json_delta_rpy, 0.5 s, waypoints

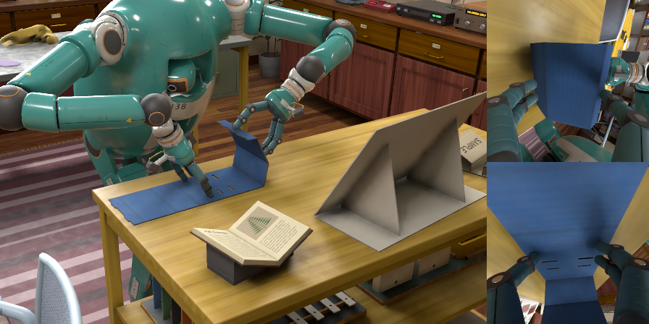R 383 -207 22, 7 46 -89, -97 24 5, 84, tips 0 -51 145, 12 50 146, -12 49 147. L 420 -60 103, -18 -75 -63, -16 -61 78, 95, tips 0 58 145, 12 -54 146, -12 -54 146. Base. Camera 1357 -1132 687, -61 68 -41, 74 67 1

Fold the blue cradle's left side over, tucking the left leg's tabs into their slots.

{"right": {"position": {"x": -1.8, "y": -0.4, "z": -10.1}, "rotation": {"roll": -0.3, "pitch": 0.0, "yaw": -0.1}, "grip": 0.65, "thumb": {"thumb_x": 0.0, "thumb_y": 0.8, "thumb_z": 0.4}, "index": {"index_x": 0.0, "index_y": -3.0, "index_z": 2.0}, "middle": {"middle_x": 0.0, "middle_y": 0.4, "middle_z": 0.0}}, "left": {"position": {"x": -7.4, "y": -29.9, "z": -37.2}, "rotation": {"roll": 19.0, "pitch": -4.6, "yaw": -0.8}, "grip": 0.71, "thumb": {"thumb_x": 0.0, "thumb_y": -5.3, "thumb_z": 0.7}, "index": {"index_x": 0.0, "index_y": -0.1, "index_z": -0.1}, "middle": {"middle_x": 0.0, "middle_y": 0.1, "middle_z": 0.1}}, "base": {"forward": 0.0, "left": -0.2, "turn_left": 0.0}}
